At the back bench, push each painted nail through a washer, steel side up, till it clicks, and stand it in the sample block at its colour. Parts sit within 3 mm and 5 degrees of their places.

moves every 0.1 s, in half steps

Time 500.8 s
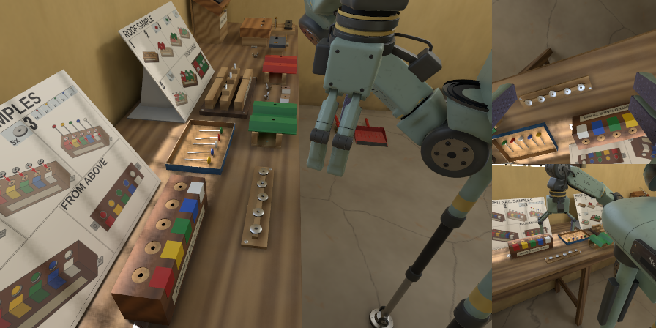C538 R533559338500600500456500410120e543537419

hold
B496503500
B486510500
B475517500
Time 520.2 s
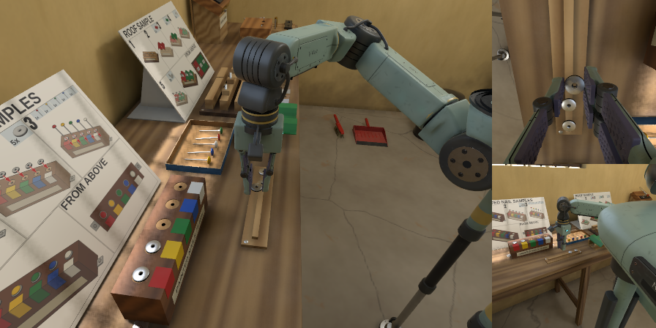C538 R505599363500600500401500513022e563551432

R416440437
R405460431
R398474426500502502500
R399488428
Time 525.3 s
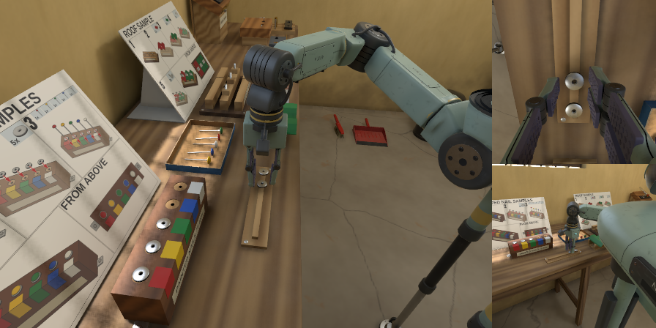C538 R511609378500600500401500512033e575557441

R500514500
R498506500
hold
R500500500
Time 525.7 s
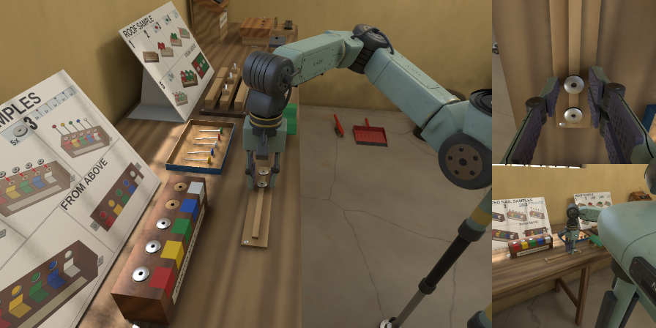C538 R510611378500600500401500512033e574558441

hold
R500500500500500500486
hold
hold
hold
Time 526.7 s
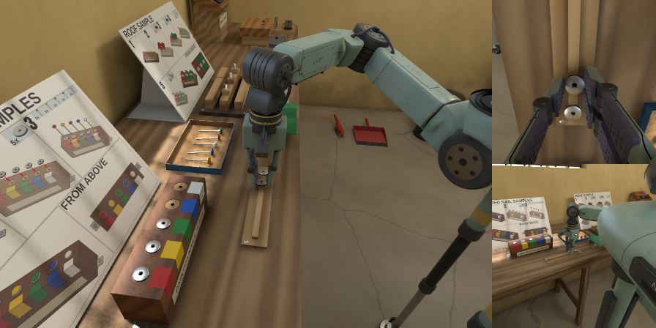C538 R510608377500600500401500513022e574558441

R480446485
R461428471
R437428455
R419438441
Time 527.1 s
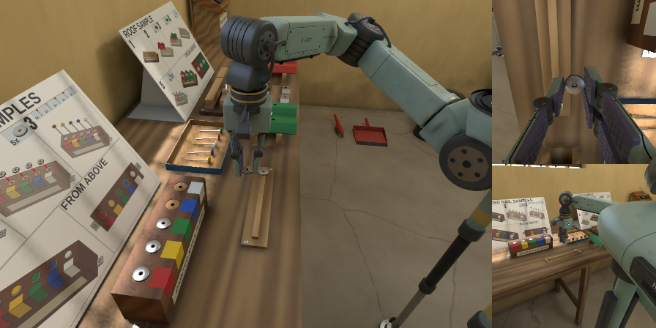C538 R499594370500600500401500513022e566551433

R407456431
R403474429
R401488429500502502500
R410500434
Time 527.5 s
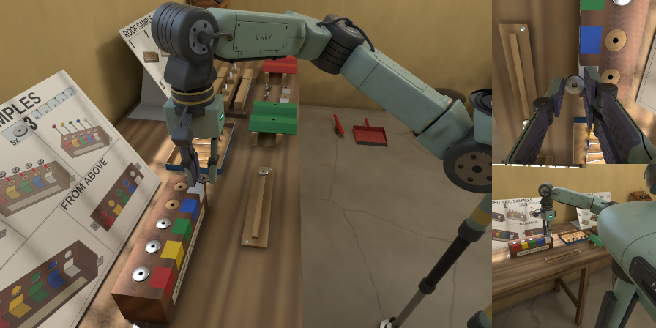C538 R478588355501600500401501513022e547548414

R426510446
R444518460
R464520477
R482516488
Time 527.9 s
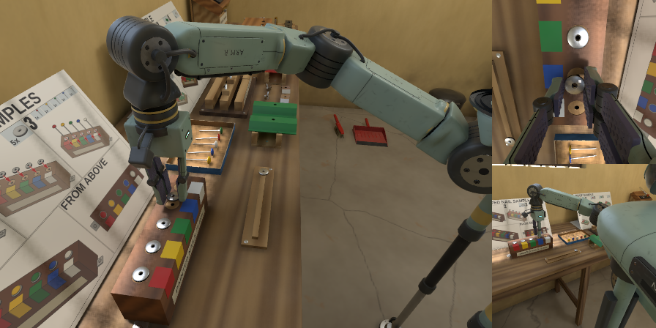C538 R468591347500600500401500513022e538550401

R493508497
R498502498
hold
hold
R500506502
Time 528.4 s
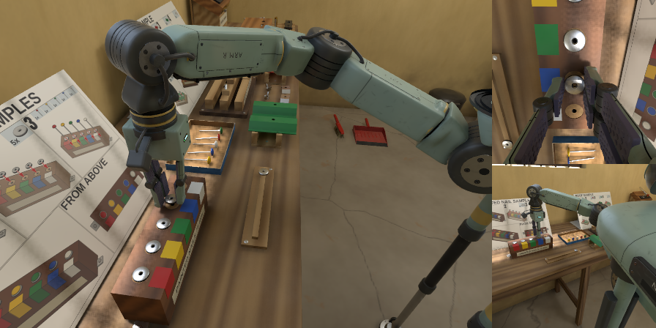C538 R467592346500600500401500513022e538550400

R500512502
R500514500
R500512500
hold
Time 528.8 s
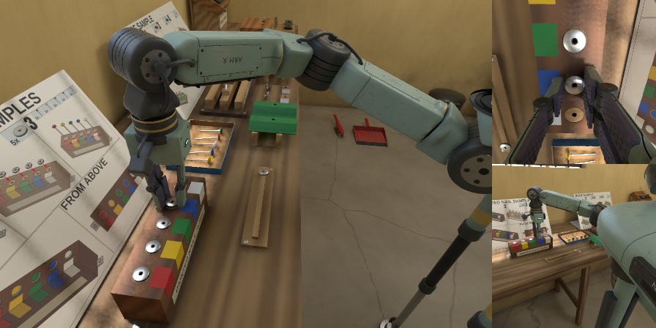C538 R467595347500600500401500513022e538552401

hold
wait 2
R500502500500500500511
hold
hold
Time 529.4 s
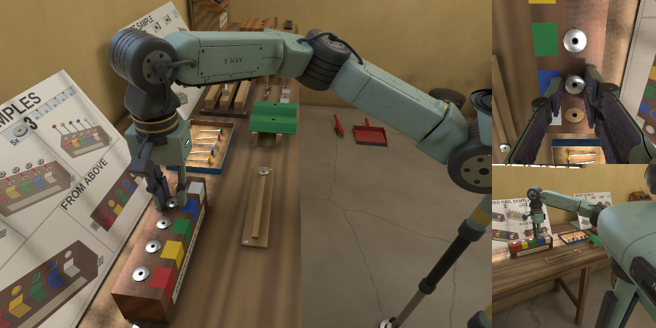C538 R468595347500600500401500513024e538551401

hold
hold
hold
R500498502
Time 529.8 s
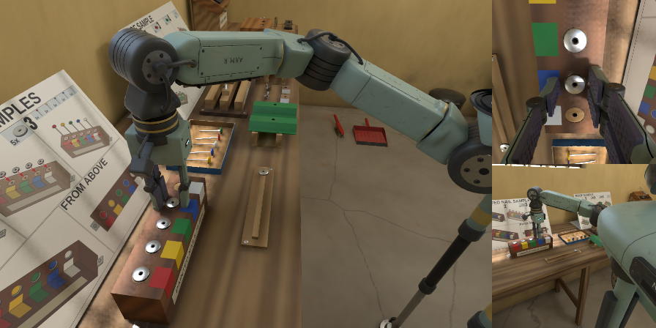C538 R468594347500600500401500513033e538551401

R505488505
R519476518
R538468537
R557472557
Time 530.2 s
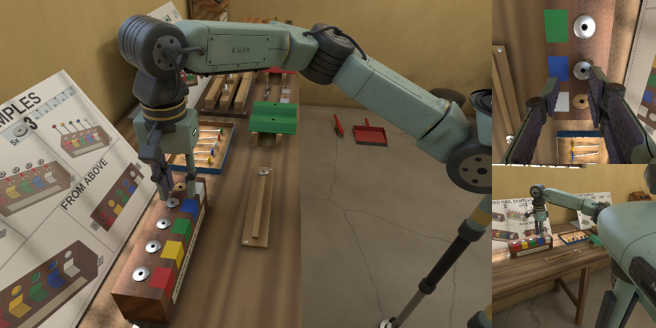C538 R472590351499600500401499513033e541549406

R570484567
R580494575
R584504579
R582514577
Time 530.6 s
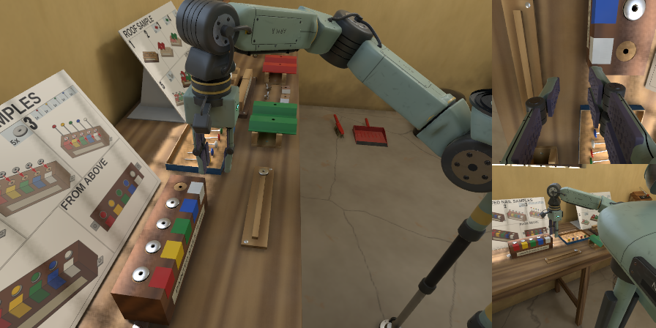C538 R489588367499600500401499513033e557547424

R578522576
R575530572
R570540567
R561550556
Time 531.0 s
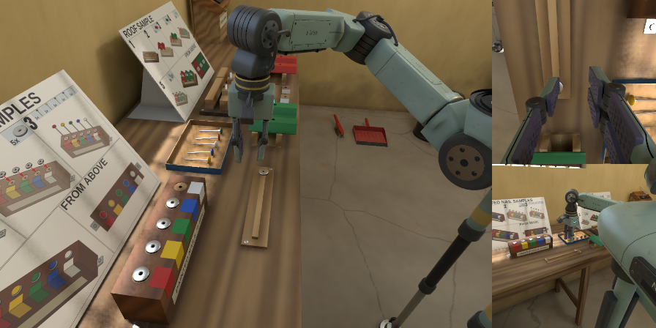C538 R505595382499600500401499513033e574551439

R544554542500498498500
R526544525
R514530512
R507518505
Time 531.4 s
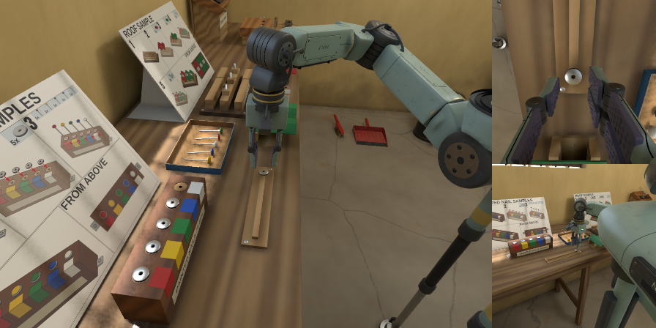C538 R512605388500600500401500512033e582557444

hold
hold
hold
R500506500
R498512500
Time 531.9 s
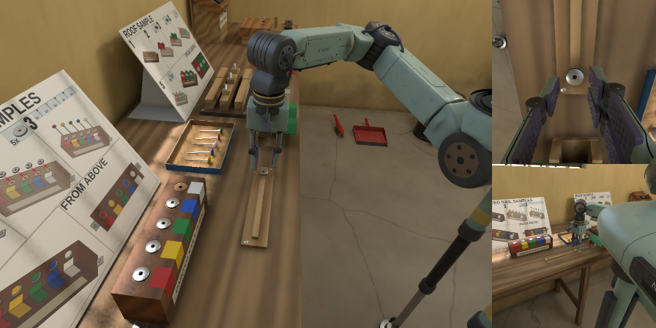C538 R512606389500600500401500512033e582558445

R498518498
R500522498
R500520500
R500514500
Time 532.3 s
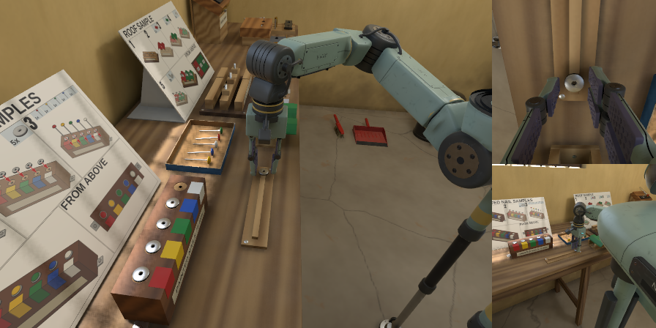C538 R512610389500600500401500512033e582560445

hold
R500502500
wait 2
R500500500500500500486
hold
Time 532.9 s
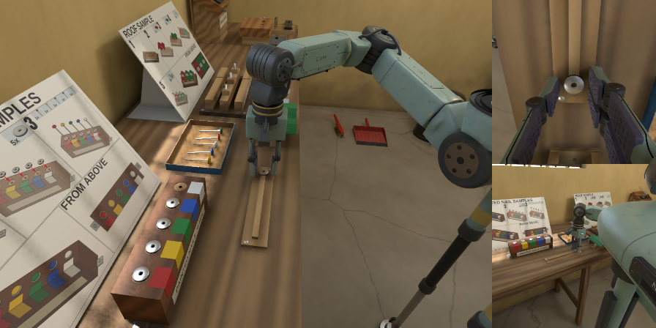C538 R512611388500600500401500512033e582560445

hold
hold
hold
hold
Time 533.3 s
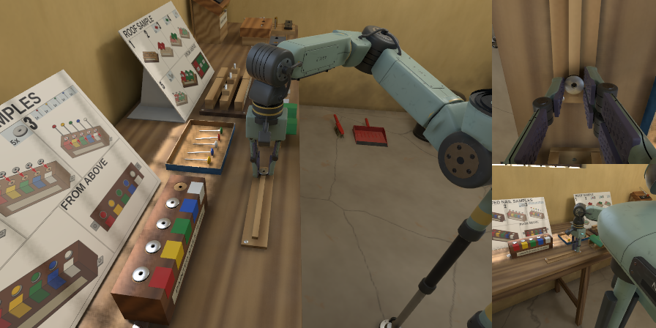C538 R512611388500600500401500512022e582560445

R498492498
R496478499
R487456492
R471434480
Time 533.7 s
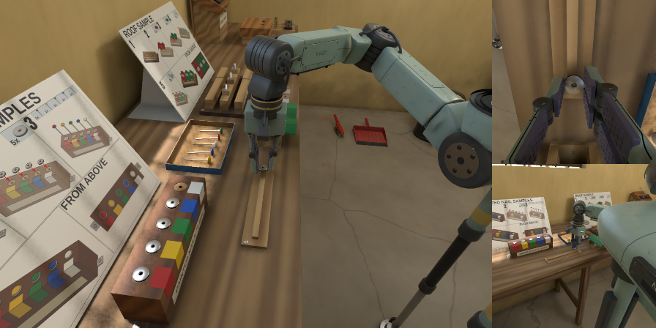C538 R511607388500600500401500513022e581558444

R448426463
R428432448
R412448438
R405466433500502500500
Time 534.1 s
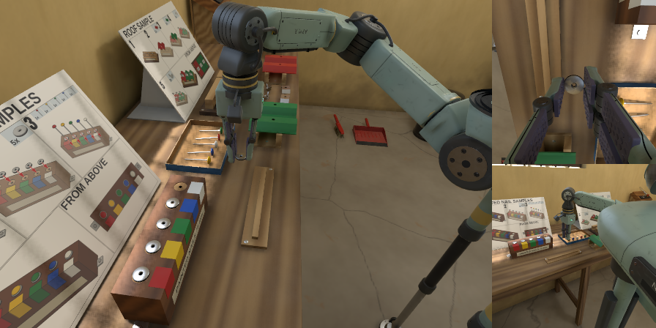C538 R496591377501600500401501512022e565550432

R403482431
R403494431
R417506441
R433516453
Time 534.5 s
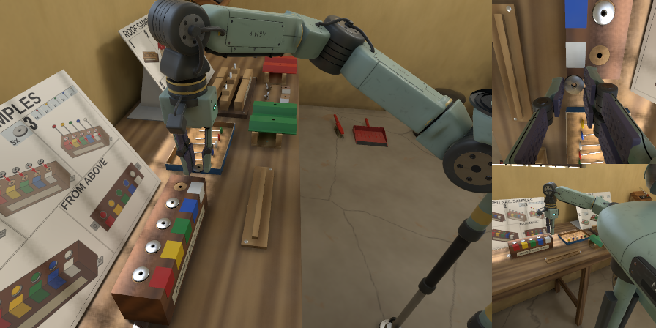C538 R478588364501600499401501513022e547549414

R455520470
R475518483
R489512494
hold
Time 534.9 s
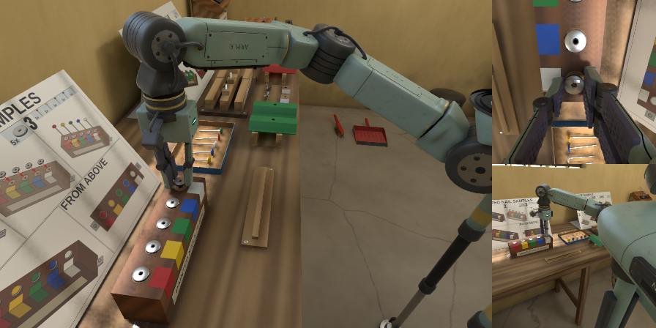C538 R469592358500600500401501513022e542551408

R498502500
hold
hold
R500504500
R500510500
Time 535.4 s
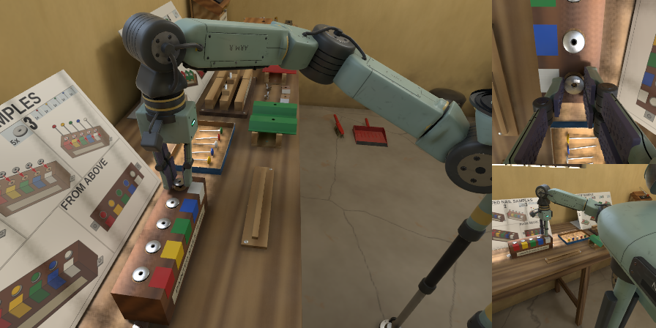C538 R469592358500600500401500513022e542551408

R500512502
R500510502
R500506500
hold
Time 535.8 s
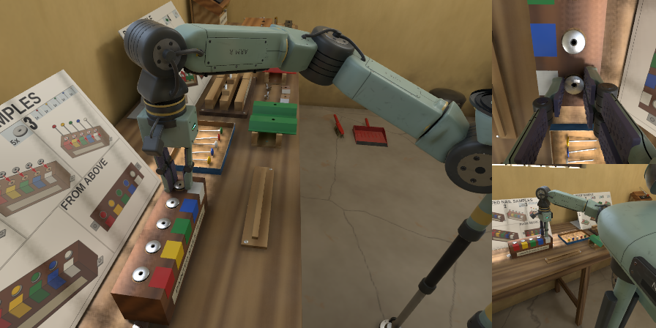C538 R469595358500600500401500513022e542552409

hold
R500502500500500500510
R500502500500500500507
hold
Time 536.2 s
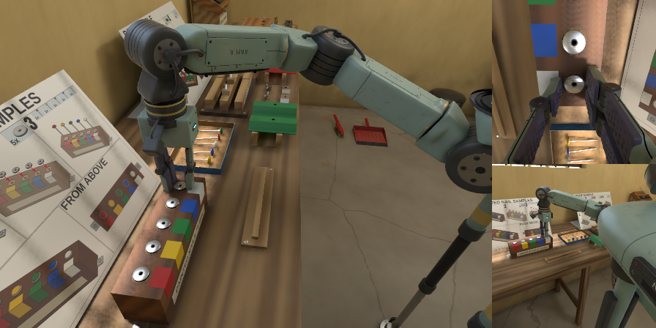C538 R469594358500600500401500513027e542552409

hold
R500496500
R500486502500498500500
R501478504500488500500
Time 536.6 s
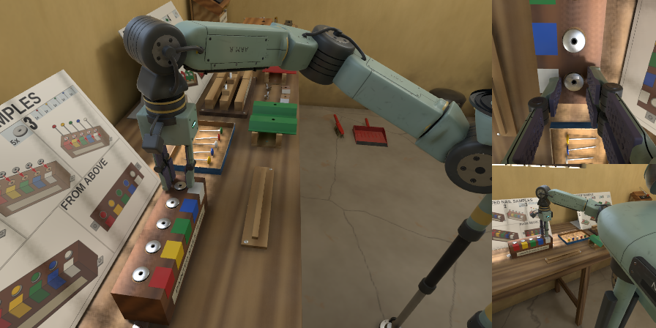C538 R469593359500600500401500512029e542551408

R501472510502476502500
R505476520502462502500
R509484533503452504500
R513496549505444503500
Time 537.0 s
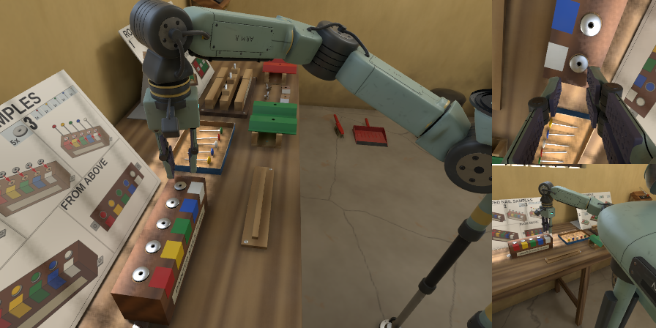C538 R470588363498600501401498486029e544550411

R515504561505442503500
R516510568504442501500
R519516576504442501500
R521522578505442503500
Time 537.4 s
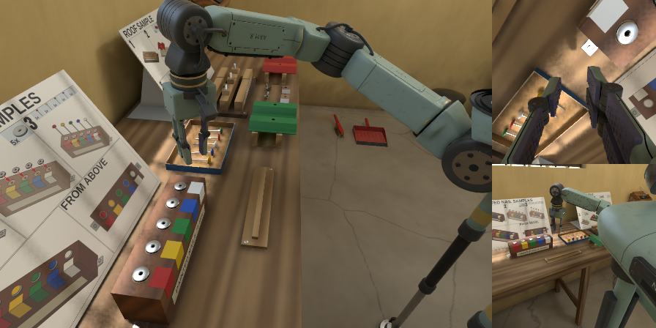C538 R474591380494600504420498440029e551553421

R519526576505442503500
R518532572504442501500
R516540566504440501500
R514542555503444504500
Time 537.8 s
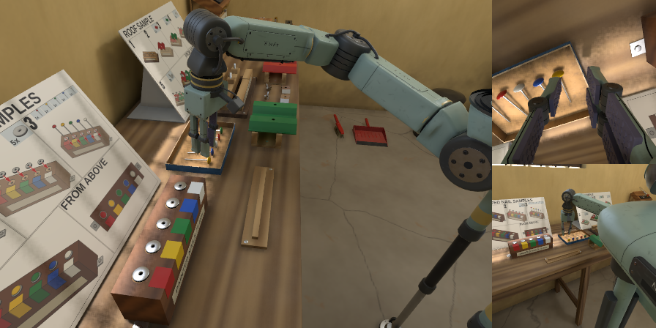C538 R478599395491600503453498412029e561559433

R510542539503446504500
R508540527504454501500
R504530514504468501500
R501516506502482502500
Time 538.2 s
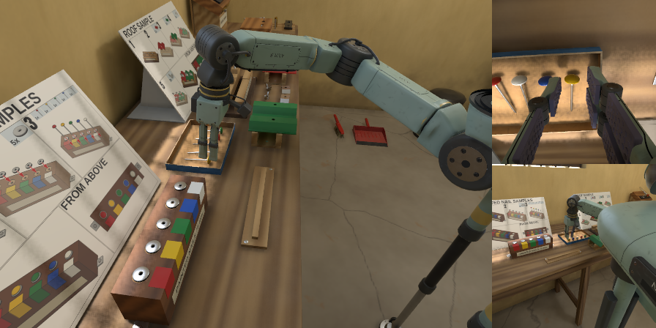C538 R479606400488599502482500402029e566565438

R500506502500492500500
hold
R500500500
hold
R500504500500502500495
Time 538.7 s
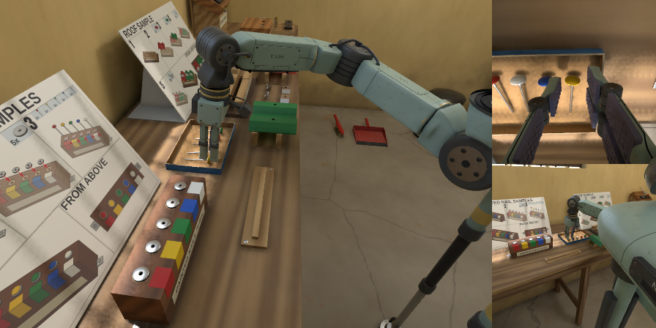C538 R479607400488599502483500401029e566566438

R500512500500506500500
R500520500500508500500
R500524500
R500524500500502500500
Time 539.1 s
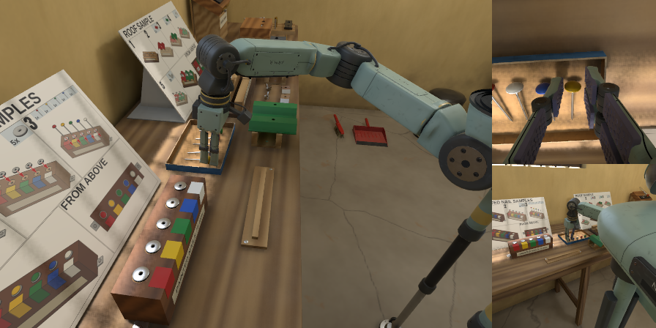C538 R479611400488599502479500402024e566567439

R500518500
R500512502
hold
hold
